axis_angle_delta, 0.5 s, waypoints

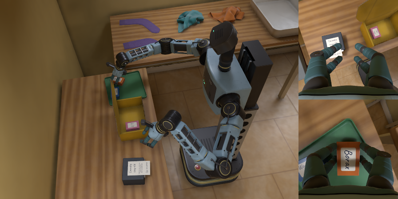R 641 -349 33, 32 -17 -93, -45 -89 0, 50, tips 19 -33 131, 19 34 131, -19 33 131, -19 -33 131. L 500 270 247, 50 -19 -85, -36 -93 0, 30, tips 19 23 131, 19 -23 131, -19 -23 131, -19 23 131. Base. Camera 521 911 1346, -5 -62 -78, -99 14 -5

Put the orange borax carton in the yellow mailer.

right position: -4.3 3.4 8.3; rotation: 0.00 -0.01 1.00 6.0; gripper: 3.5; thumb: 0.0 0.8 -0.1; index: 0.0 -1.4 -0.3; middle: 0.0 -1.4 -0.3; ring: 0.0 1.3 -0.3
left position: 0.0 0.0 0.0; gripper: 3.0; index: 0.0 0.0 0.1; middle: 0.0 0.0 0.1; ring: 0.0 0.0 0.1
base: 0.0 0.0 0.0
